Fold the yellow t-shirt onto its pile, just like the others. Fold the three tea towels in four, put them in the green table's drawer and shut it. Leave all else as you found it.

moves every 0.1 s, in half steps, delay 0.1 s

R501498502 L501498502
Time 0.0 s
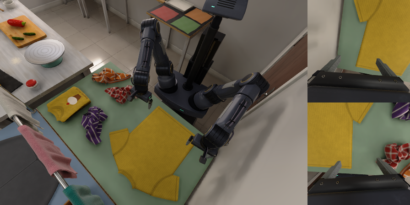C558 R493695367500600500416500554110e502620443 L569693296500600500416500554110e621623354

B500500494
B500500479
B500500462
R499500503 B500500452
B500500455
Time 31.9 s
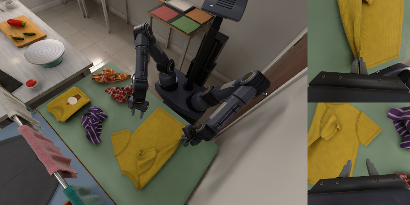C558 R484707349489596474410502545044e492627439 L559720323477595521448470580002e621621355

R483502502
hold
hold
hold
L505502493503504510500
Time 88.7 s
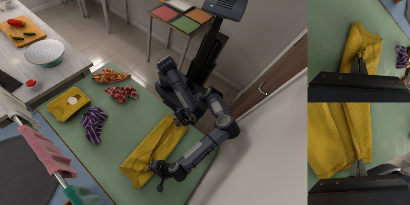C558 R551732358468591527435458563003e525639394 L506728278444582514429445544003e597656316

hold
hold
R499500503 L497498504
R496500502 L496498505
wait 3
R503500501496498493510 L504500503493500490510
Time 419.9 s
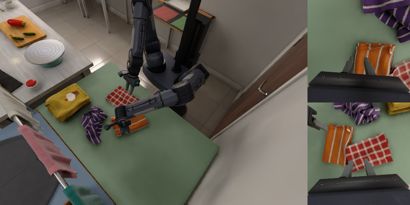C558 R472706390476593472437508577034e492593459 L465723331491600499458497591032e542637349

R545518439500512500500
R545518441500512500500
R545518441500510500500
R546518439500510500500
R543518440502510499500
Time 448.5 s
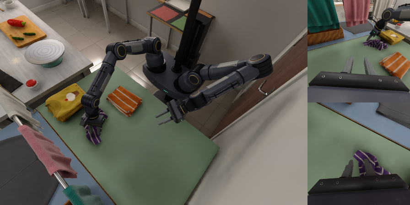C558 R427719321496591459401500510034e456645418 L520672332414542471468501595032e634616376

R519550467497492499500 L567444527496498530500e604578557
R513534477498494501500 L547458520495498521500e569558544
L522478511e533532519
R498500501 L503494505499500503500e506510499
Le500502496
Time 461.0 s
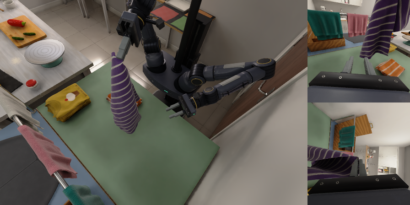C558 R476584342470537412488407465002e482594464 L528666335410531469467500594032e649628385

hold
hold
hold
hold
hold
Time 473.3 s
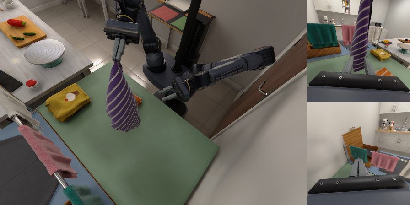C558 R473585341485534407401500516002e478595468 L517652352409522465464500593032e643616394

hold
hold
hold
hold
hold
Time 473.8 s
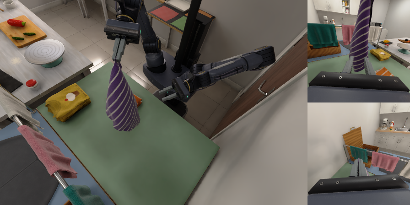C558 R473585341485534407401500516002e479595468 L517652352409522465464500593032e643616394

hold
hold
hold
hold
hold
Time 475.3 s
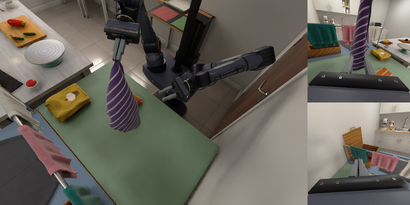C558 R473585341485534407401500516002e479595468 L517652352409522465464500593032e643616394

hold
hold
hold
hold
hold
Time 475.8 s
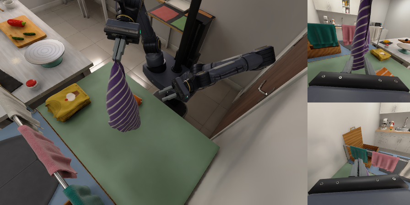C558 R473585341485534407401500516002e479595468 L517652352409522465464500593032e643616394

hold
hold
hold
hold
hold
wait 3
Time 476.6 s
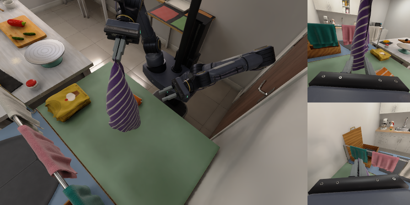C558 R473585341485534407401500516002e479595468 L517652352409522465464500593032e643616394

hold
hold
hold
hold
hold
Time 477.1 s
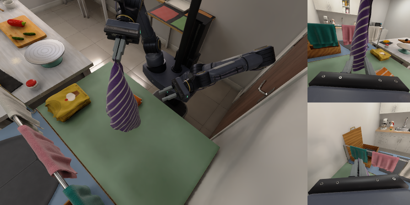C558 R473585341485534407401500516002e479595468 L517652352409522465464500593032e643616394

hold
hold
hold
hold
hold
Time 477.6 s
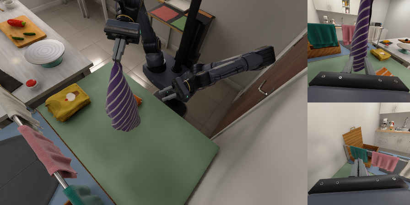C558 R473585341485534407401500516002e479595468 L517652352409522465464500593032e643616394

R499498503503500510500
R499500503508500519500
R501500502509500525500
R501500502509500525500
R499500503509500525500
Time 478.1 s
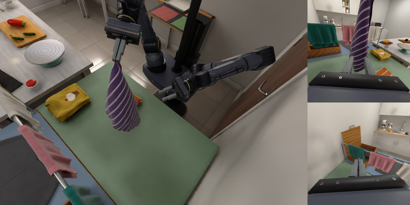C558 R473585341480536409402486516002e480595466 L517652352409522465464500593032e643616394

R499500503509500525500
R499500503510500527500
R499500503510500527500
R501500502509500525500
R499498503509500525500
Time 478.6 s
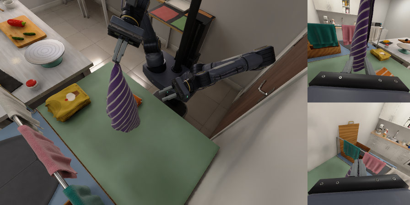C558 R473586340472538412408464514002e482595463 L517652352409522465464500593032e643616394

R499498503509500525500
R498500501509502525500
R498500501509502525500
R499498503509500525500
R499498503509500525500
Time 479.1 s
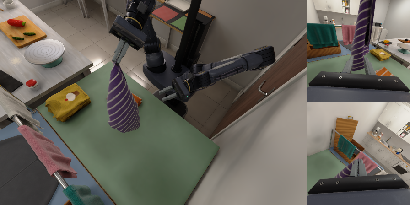C558 R472586340463538415418443510002e484595461 L517652352409522465464500593032e643616394

R499498503507500526500
R499498503508500527500
R499498503509500525500
R501498502509500525500
R498498501508502523500
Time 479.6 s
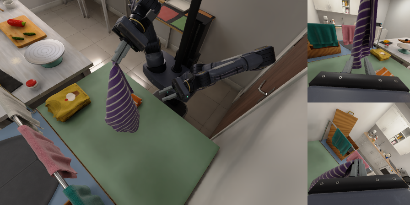C558 R472586340455536418433426505002e486594459 L517652352409522465464500593032e643616394

R499498503506502515500
hold
R500498504
hold
hold
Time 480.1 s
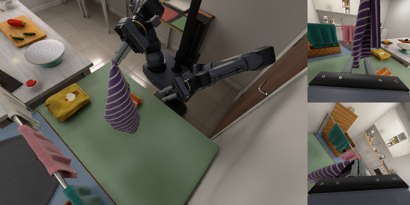C558 R472586339451534420440420503002e487594458 L517652352409522465464500593032e643616394

hold
hold
hold
hold
hold
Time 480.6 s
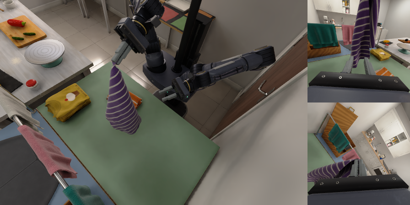C558 R472586339451534420440420503002e487594458 L517652352409522465464500593032e643616394

hold
hold
hold
hold
hold
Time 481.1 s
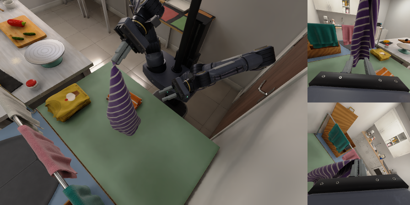C558 R472586339451534420440420503002e487594458 L517652352409521465464500593032e643616394

hold
hold
hold
hold
hold
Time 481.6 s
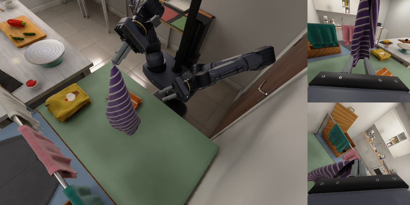C558 R472586339451534420440420503002e487594458 L517652352409522465464500593032e643616394

hold
hold
hold
hold
hold
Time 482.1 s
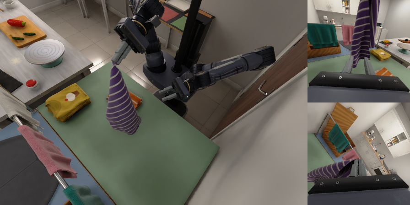C558 R472586339451534420440420503002e487594458 L517652352409522465464500593032e643616394

hold
hold
hold
hold
hold
hold
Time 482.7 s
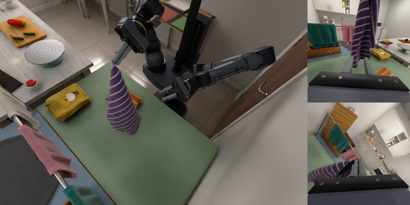C558 R472586339451534420440420503002e487594458 L517652352409522465464500593032e643616394

hold
hold
hold
hold
hold
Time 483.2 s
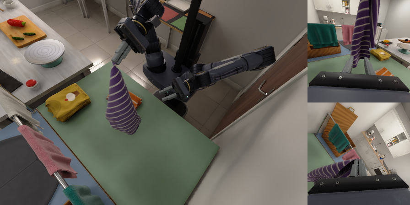C558 R472586339451534420440420503002e487594458 L517652352409522465464500593032e643616394

hold
hold
hold
hold
hold
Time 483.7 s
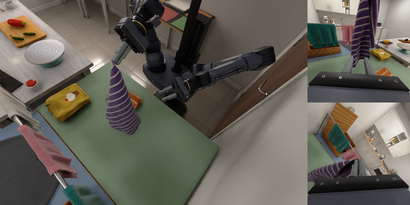C558 R472586339451534420440420503002e487594458 L517652352409522465464500593032e643616394

hold
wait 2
R499498503495500496500
R499498503492502489500
R499498503491502484500
R501498502491502484500
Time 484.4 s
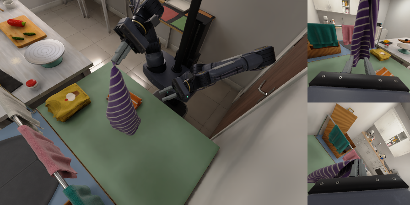C558 R472586339452534419436424506002e486594459 L517652352409522465464500593032e643616394

R501498502491502484500
R501500502491504484500
R501498502491504484500
R501498502491504484500
R501498502490502482500e489502501
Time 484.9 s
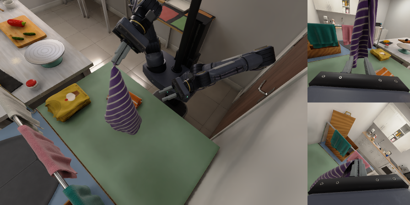C558 R472586339455535418426434513002e486594459 L517652352409522465464500593032e643616394

R501498502489502483500
R499498503489502483500
R501498502491504484500
R501500502491504484500
R503500501491504484500
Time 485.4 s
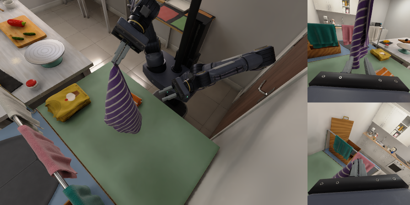C558 R472586338458535416417448520002e484595459 L517652352409521465464500593032e643616394

R499498503491502484500
R499496503491502484500
R499498503
hold
hold
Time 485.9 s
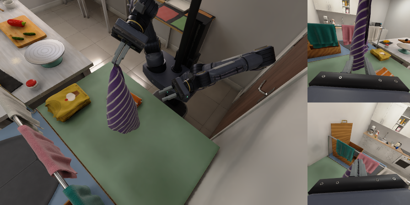C558 R473586338460534415412458524002e484595460 L517652352409522465464500593032e643616394

hold
hold
hold
hold
hold
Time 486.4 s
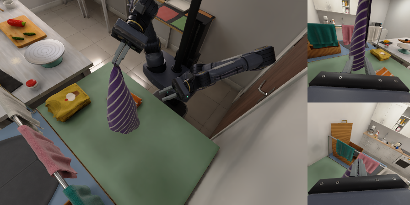C558 R473586338460534415412458524002e484595460 L517652352409522465464500593032e643616394

hold
hold
hold
hold
hold
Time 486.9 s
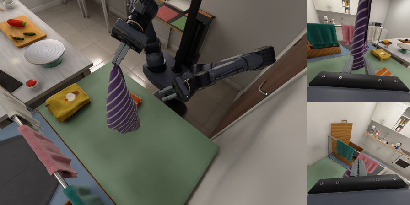C558 R473586338460534415412458524002e484595460 L517652352409522465464500593032e643616394

hold
hold
hold
hold
hold
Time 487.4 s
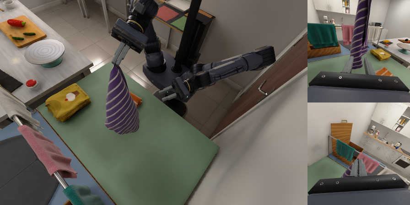C558 R473586338460534415412458524002e484595460 L517652352409522465464500593032e643616394

hold
hold
hold
hold
hold
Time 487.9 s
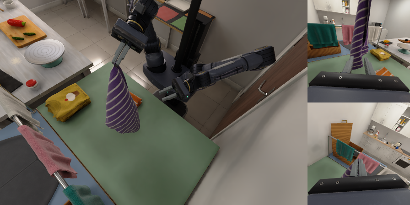C558 R473586338460534415412458524002e484595460 L517652352409522465464500593032e643616394

hold
hold
hold
hold
hold
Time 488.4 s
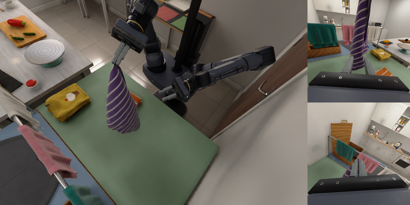C558 R473586338460534415412458524002e484595460 L517652352409522465464500593032e643616394

hold
hold
hold
hold
hold
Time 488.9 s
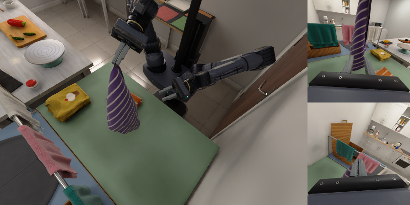C558 R473586338460534415412458524002e484595460 L517652352409522465464500593032e643616394

hold
hold
hold
hold
hold
hold
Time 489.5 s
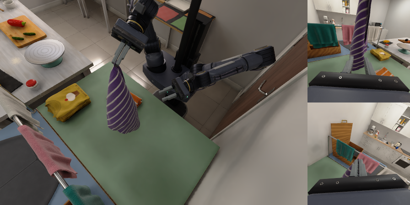C558 R473586338460534415412458524002e484595460 L517652352409522465464500593032e643616394

hold
hold
hold
hold
hold
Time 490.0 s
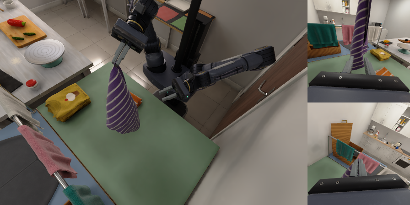C558 R473586338460534415412458524002e484595460 L517652352409522465464500593032e643616394

hold
hold
hold
hold
hold
L481500506499500503500
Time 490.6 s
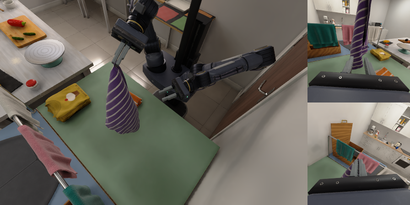C558 R473586338460534415412458524002e484595460 L517652352409521465464500593032e643616394

L462502509497498504497
L451506511497498504500
L453506510499498503500e444472460
L453506510500498504500e439470463
L451506511498498505500
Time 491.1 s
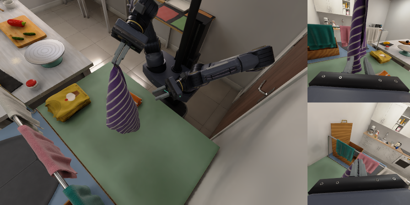C558 R473586338460534415412458524002e484595460 L506653353409518463462499593029e630609384

L452506512497498504500
L454504511497498504500
L464504508
L475502504499498503500
L482498501499498503500
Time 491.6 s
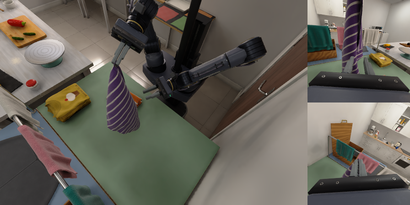C558 R472586338460534415412458524002e484595460 L496655355409515461461500592029e611599385

L481498499e472494490
L473502496499500503500e479512452
L464508492499498503500
L458510486497498504500
L457510484
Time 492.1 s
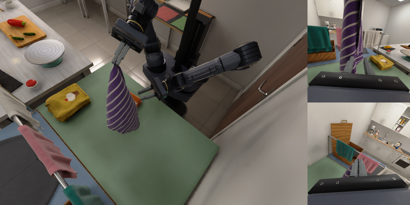C558 R472586338460534415412458524002e484595460 L488656352409512460460500592029e604603372

L467508489
hold
L498498501498498501500
hold
L500498504
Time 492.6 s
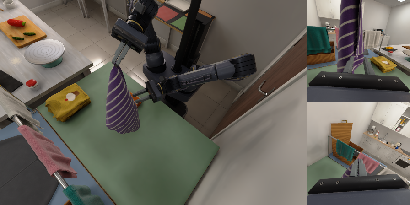C558 R473586338460534415412458524002e484595460 L484657350409511459459500591029e600606365

hold
hold
hold
hold
hold
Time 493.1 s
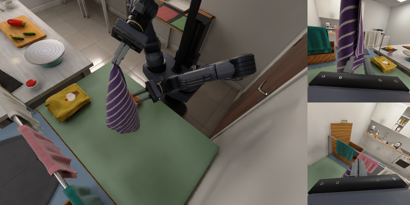C558 R472586338460534415412458524002e484595460 L484657351409511459459500591029e600606365

hold
hold
hold
hold
hold
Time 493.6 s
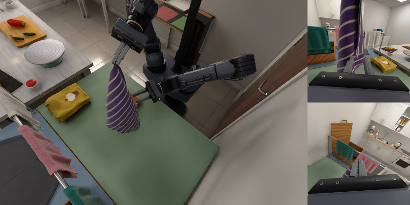C558 R472586338460534415412458524002e484595460 L484657351409511459459500591029e600606365

hold
hold
hold
hold
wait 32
L497500504
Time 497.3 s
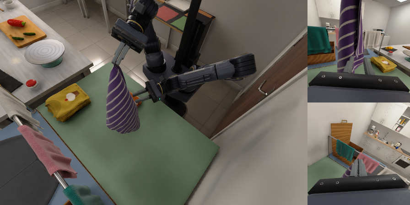C558 R473586338460534415412458524002e484595460 L484657351409511459459500591029e600606365

L496502505
L493504504
L493504504
L490502503
L488500499
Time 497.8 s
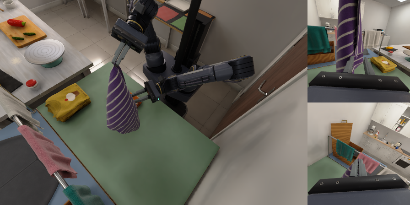C558 R472586338460534415412458524002e484595460 L482658351409511459459500591029e598607363

L486500496
L486500496
L486500496
L487500498
L487500498
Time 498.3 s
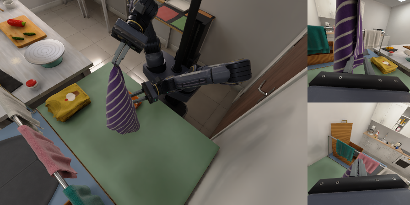C558 R472586338460534415412458524002e484595460 L478659349409511459459500591029e595609360

L489500497
L489500497
L487500498
L486500496
L488498495
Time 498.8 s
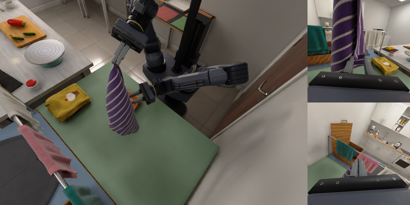C558 R472586338460534415412458524002e484595460 L475659348409511459459500591029e592611357

L493498499
hold
hold
hold
hold
